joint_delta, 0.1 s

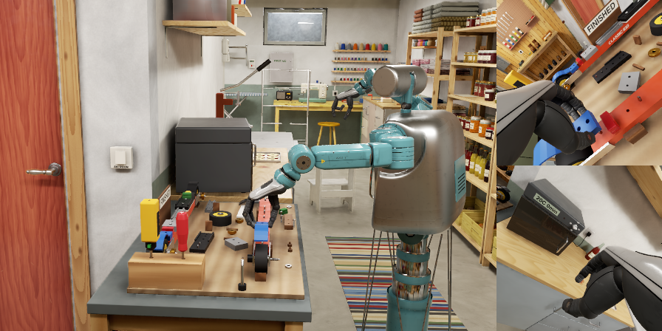R joints 122 76 -78 119 89 -77 31, 459 -308 1217, 17 5 -98, 95 26 18, 21, tips 15 22 125, 15 72 126, 6 44 74. L joints 89 120 -86 83 102 -51 -11, 245 741 1020, 1 -1 -100, -88 -48 0, 29, tips 15 -24 124, 24 -68 125, 7 -68 125. Torso joints 305. Base. Camera -486 1968 1495, 52 -83 -21, -84 -54 1

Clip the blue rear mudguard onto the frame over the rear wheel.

R500500500500500500500501t500500500i500500500m500500500 L510496458489506530483485t504463486i497518494m499519492 B500500500
